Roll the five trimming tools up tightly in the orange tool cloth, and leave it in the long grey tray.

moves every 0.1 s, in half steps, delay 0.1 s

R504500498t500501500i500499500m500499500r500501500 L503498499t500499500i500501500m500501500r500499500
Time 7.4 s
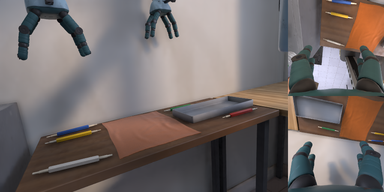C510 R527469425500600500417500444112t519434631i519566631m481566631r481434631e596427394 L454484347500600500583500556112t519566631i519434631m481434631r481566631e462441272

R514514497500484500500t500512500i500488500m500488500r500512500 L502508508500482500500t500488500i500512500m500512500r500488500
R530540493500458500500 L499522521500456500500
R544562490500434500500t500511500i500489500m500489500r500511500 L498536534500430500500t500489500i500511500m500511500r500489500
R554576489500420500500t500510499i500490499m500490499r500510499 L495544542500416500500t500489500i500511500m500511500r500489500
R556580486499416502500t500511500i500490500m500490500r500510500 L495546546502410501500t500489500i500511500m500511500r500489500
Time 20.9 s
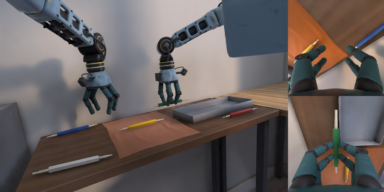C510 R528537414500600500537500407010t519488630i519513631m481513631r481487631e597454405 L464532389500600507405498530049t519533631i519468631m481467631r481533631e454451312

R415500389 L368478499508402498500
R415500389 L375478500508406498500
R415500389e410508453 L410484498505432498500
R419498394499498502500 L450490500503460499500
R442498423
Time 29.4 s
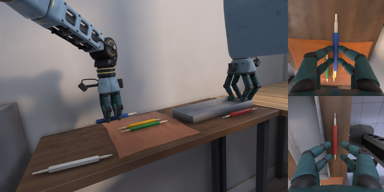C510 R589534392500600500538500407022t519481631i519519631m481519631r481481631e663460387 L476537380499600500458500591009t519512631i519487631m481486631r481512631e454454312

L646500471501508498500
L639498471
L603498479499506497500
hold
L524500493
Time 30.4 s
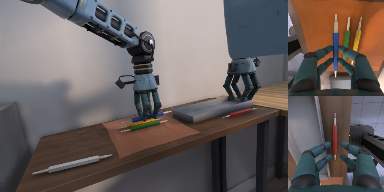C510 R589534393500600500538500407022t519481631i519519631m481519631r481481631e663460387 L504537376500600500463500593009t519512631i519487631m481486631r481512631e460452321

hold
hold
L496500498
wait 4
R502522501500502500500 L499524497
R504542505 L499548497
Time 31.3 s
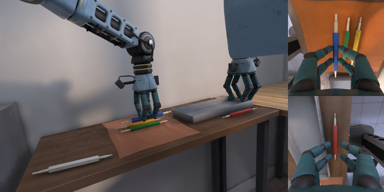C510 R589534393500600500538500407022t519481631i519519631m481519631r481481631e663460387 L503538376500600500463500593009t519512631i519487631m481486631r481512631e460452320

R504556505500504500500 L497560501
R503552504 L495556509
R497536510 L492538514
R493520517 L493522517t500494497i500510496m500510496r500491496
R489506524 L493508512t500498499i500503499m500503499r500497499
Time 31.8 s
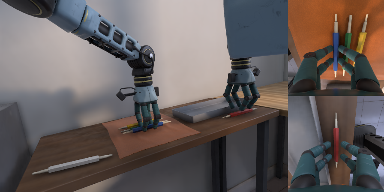C510 R590543394500600499536500407022t519481631i519519631m481519631r481481631e661462388 L503547377500600499463501593009t519512631i519487631m481486631r481512631e461457323

R490500522 L496502507t500501500i500499500m500499500r500501500
R499498502 Lt500503500i500497500m500497500r500503500
R508498477 L498494499t500501500i500499500m500499500r500501500
R512498470 L496462495500506500500t500502500i500498500m500498500r500502500
R508502477 L491430488500516500500t500506500i500495500m500496500r500506500
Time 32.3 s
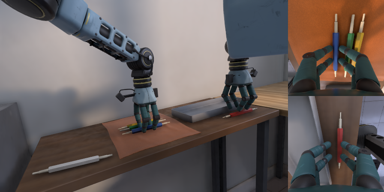C510 R589544395500600500536500407022t519481631i519519631m481519631r481481631e660462390 L502548379500600500463500593014t519515631i519484631m481484631r481515631e462458324

R504518489 L478426477500542500500m500495500e475456466
R501532494 L467442464500566500500e468466455
R500532496 L459466455500586500500e464478449
Rt500504500i500495500m500495500r500504500 L454482450500594500500e465486447
L451490448500596500500
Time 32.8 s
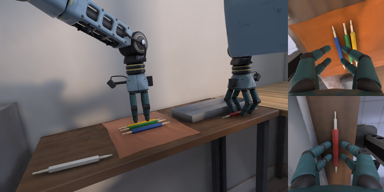C510 R590548394500600500536500407022t519481631i519519631m481519631r481481631e660462390 L498537374500600500491500600025t519521631i519479631m481480631r481520631e457452317

Rt500504500i500495500m500495500r500504500 L451494448500596500500
Rt500504500i500495500m500495500r500504500 L453494449497598501500
R498496499t500504500i500495500m500495500r500504500 L453494449497598501500
R496466500t500502500i500495500m500499500r500505500 L452494451499598502500
R488436498i500496498m500495498r500504499 L452496451500598500500
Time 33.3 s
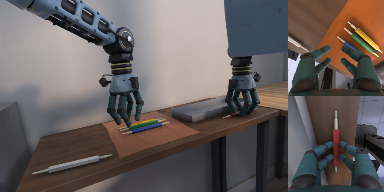C510 R590548393500600499536500407012t519486631i519515632m481514632r481486631e660462390 L489535365500600500553500585025t519521631i519479631m481479631r481521631e450451305

R457426488t500505498i500491496m500490496r500508497 L453496452500598500500e479498438
R424438477t500508496i500487493m500485493r500512494 L453496452500598500500e483498440
R391462470501498498500i500488494m500486494 L453496453499598502500e487498445
R374482468i500488495m500487495 L452498455497598501500e488502443
R367492464i500489496m500488495 L452498455497598501500e488504439
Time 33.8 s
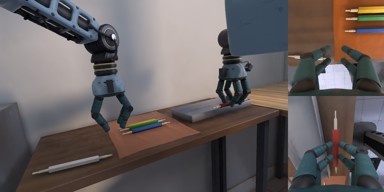C510 R578537390500600500536500407010t519487630i519513630m481513631r481487631e653459395 L479535355500600501596500528025t519521631i519479631m481479631r481521631e446451292

R365498460e349504559 L453498453498598499500e491506438
R365498460e350508545 L453498453500598500500e493510437
R365500460 L453498456500598500500e494522435
R364500462 L452500458500598500500
R364500462 L454500459499596502500
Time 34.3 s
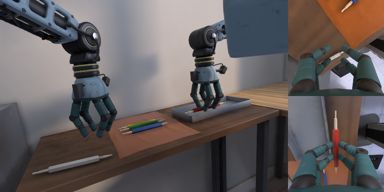C510 R552537383501600500537500407010t519487630i519513631m481513631r481487631e623459406 L469534346500600500593500463025t519521631i519479631m481479631r481521631e445453279

R364498462 L452500458499596502500
R364498462500498504500 L454498459499598502500
R365498463 L455498457499598502500
R365500463 L458498461500594500500
R364500464 L471498470500568500500
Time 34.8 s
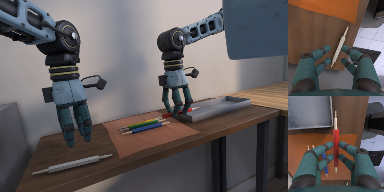C510 R525537376501600500537500407010t519487630i519513631m481513631r481487631e596462405 L460534338500600500551500414025t519521631i519479631m481479631r481521631e445457267

R373500465 L482500483500540500500
R407500474
R449498486
L503498499
L504496500499500502500
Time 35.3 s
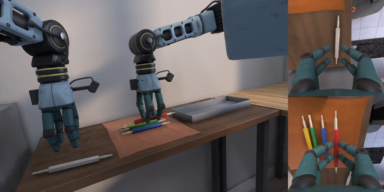C510 R506537370501600500537499407010t519487630i519513631m481513631r481487631e576465396 L456535335500600501529500404025t519521631i519479631m481479631r481521631e446458262

hold
L503498499
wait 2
R504500502
L504498500
hold
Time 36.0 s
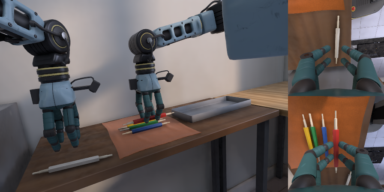C510 R505537370500600500537500407010t519487630i519513631m481513631r481487631e576465395 L457534335500600500529500404025t519521631i519479631m481479631r481521631e446458262

hold
hold
R503524499 L506536497500504500500
R502546501e489516492 L509570496500506500500
R500560504e490524490 L510586494
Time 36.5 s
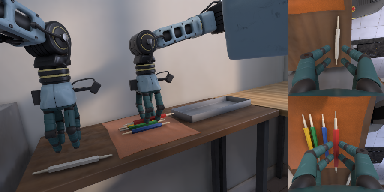C510 R505539371500600500537500407010t519487630i519513631m481513631r481487631e576465395 L457537335500600500529500404025t519521631i519479631m481479631r481521631e446458263

R497556510 L509576496e495516527
R496540516 L506550497
R497522519t500505498i500491496m500491496r500509496 Lt500496500i500505500m500504500r500495500
R499508515t500502500i500497499m500497499r500503499
Rt500499500i500501500m500501500r500499500 Lt500496500m500504500
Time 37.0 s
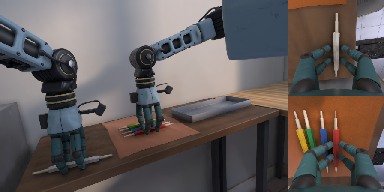C510 R504548373500600500537500407010t519487630i519513631m481513631r481487631e575470394 L458548335500600500527500404022t519519631i519480631m481481631r481519631e445460267

Rt500498500i500503500m500502500r500497500 Lt500496500i500505500m500504500r500495500
Ri500502500m500502500r500498500 Lt500496500i500505500m500504500r500495500
Rt500499500 Lt500496500i500505500m500504500r500495500
Ri500501500m500502500r500499500 Lt500496500i500506500m500504500r500495500
Rt500499500i500501500m500502500r500499500 Lt500501500i500506500m500499500r500499500
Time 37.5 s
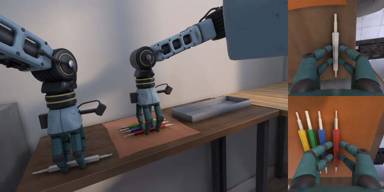C510 R504548374500600500537500407015t519485630i519516631m481515631r481484631e575470394 L458548335500600500527500404013t519513631i519484631m481485631r481514631e445461267

Ri500502500 L501504498t500498499i500504498m500504498r500496498
Rt500498501r500499500 Lt500495497i500509496m500509496r500491496
Lt500491496i500513494m500514494r500487494
Lm500513495
hold
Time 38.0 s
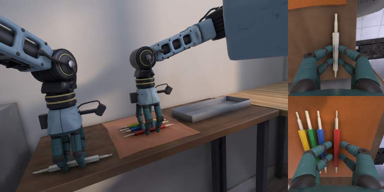C510 R504548374500600500537500407019t519483631i519517631m481517631r481483631e575470394 L458548335500600500527500404010t519512630i519486631m481486630r481512630e445461266

Lt500493498
R503492499 L503496499
R505462498 L504466500
R514432499t500494500i500506500m500506500r500494500 L514434508
R549424497t500489500i500511500m500511500r500489500 L545424527500498500500
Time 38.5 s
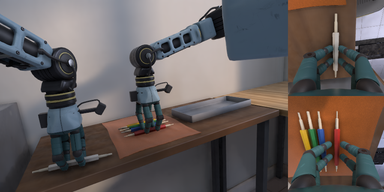C510 R504545374500600500537500407019t519482631i519518631m481517631r481483631e575469394 L458547335500600500527500404010t519512630i519486631m481486630r481512630e445461266

R588434498 L580438546500496500500
R620456497m500507500r500493500 L608464561498494499500
R635470499 L623482572500492500500
R642480498e613472539 L628494575500492500500
R644482495 L631498574500492500500
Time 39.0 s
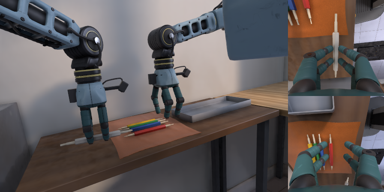C510 R522535374499600501537501407041t519472631i519528631m481528631r481472631e589462402 L474537345500600500530500405010t519512630i519486631m481486630r481512630e444457277

R647484494 L631500574501492498500
R641486493 L631500577501492498500
R603490495 L631500577501492498500
R561494497 L626500574501492498500
L592500553
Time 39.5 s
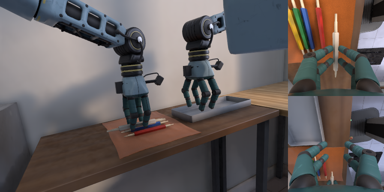C510 R547532374498600500537501407041t519471631i519529631m481528631r481472631e612458407 L498537360499600499535499406010t519512630i519486631m481486630r481512630e450456305

L555500528
L522500510503498499500
hold
L503500499503500499500
hold
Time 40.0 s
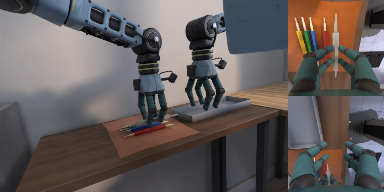C510 R549532374500600500537500407041t519471631i519529631m481528631r481472631e615457407 L508537366500600499537500407010t519512630i519486631m481486630r481512630e456457316

hold
hold
L498498499
R500500496
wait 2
L499500497
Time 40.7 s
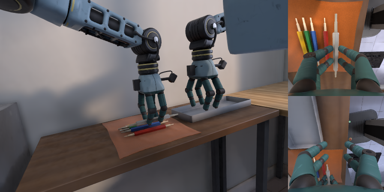C510 R549532373500600500537500407041t519471631i519529631m481528631r481472631e615457407 L507537366500600500537500407010t519512630i519486631m481486630r481512630e456457316

R501498498
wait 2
L501524498
L500546500
L498560504
L495556509
